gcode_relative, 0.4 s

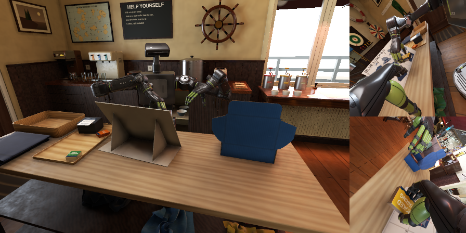R 461 36 153, 24 -8 -97, 30 95 0, 54, tips 15 12 124, 21 80 125, 4 81 125, -12 78 121, -28 90 109. L 393 271 189, 5 -20 -98, -24 95 -20, 96, tips 15 12 123, 21 -106 124, 4 -107 125, -13 -107 121, -28 -104 102. Base. Camera 1452 149 518, -93 -1 -36, 0 100 -1

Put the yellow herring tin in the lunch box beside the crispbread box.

T1 G91 G1 X4.6 Y13.4 Z0.3 A-0.1 B-0.1 C0.2 S39.2
T2 G91 G1 X-0.3 Y-0.3 Z0.2
